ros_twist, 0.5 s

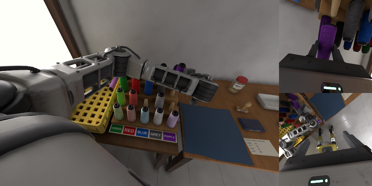R 396 -73 571, 0 0 -100, 0 -100 0, 110. L 557 117 254, 73 52 -44, -58 81 -1, 41. Base. Head 34 48. Camera 106 44 584, 56 37 -74, 56 -83 0

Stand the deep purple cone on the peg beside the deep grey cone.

right_twist: {linear: {x: 0.000, y: 0.000, z: 0.000}, angular: {x: 0.00, y: 0.00, z: 0.00}}
right_gripper: {position: 0.110}
left_twist: {linear: {x: -0.001, y: 0.001, z: -0.037}, angular: {x: 0.00, y: 0.00, z: 0.00}}
left_gripper: {position: 0.032}
cmd_vel: {linear: {x: 0.000, y: 0.000}, angular: {z: 0.000}}
head: {pan: 0.00, tilt: 0.00}
